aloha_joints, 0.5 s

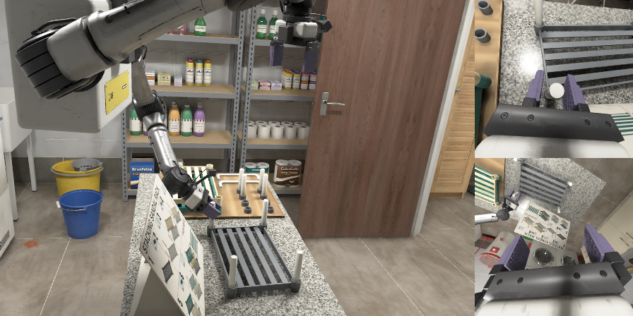R joints 119 3 -104 78 -59 84 26, 511 76 1436, 1 2 -100, 69 -72 -1, 94. L joints 1 53 -66 107 -43 -49 -78, 331 285 898, 80 -3 -59, -4 -100 0, 34. Torso joints 745. Base. Camera 364 -1010 1567, 2 94 -34, 100 0 7
[0.016, 0.924, -1.149, 1.860, -0.753, -0.860, -1.356, 0.36, 2.077, 0.055, -1.813, 1.358, -1.030, 1.469, 0.452, 1.00, 0.745, 0.000, 0.000, 0.000]

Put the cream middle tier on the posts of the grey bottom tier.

[-0.063, 1.008, -1.140, 2.016, -0.758, -0.964, -1.346, 0.79, 2.077, 0.055, -1.813, 1.358, -1.030, 1.468, 0.452, 1.00, 0.745, 0.000, 0.000, 0.000]
